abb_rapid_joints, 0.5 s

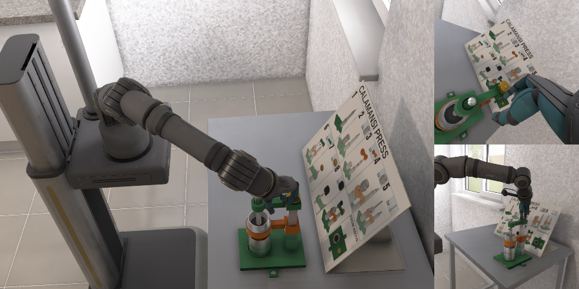R joints 70 47 37 58 9 69 -74, 472 -345 1041, 0 -1 -100, 91 42 0, 22, tips 12 14 104, 12 60 104, 5 37 62. Torso joints 559. Base. Camera 384 -984 1896, -4 70 -71, 100 -1 -8
MoveAbsJ [70.1,46.7,36.7,57.9,9.2,68.5,-73.5], vmax, fine, tool0;
g_MoveTo 22.1;
Set_thumb [12.3,13.6,104.4];
Set_index [12.3,59.7,104.3];
Set_middle [5.5,36.9,62.1];
Set_torso [559.3];
Set_base [0.0,0.0,0.0];

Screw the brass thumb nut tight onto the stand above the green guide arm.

MoveAbsJ [72.1,41.7,39.6,67.7,9.7,63.6,-72.3], vmax, fine, tool0;
g_MoveTo 23.3;
Set_thumb [12.5,12.9,104.4];
Set_index [13.8,62.8,105.7];
Set_middle [5.4,37.0,62.2];
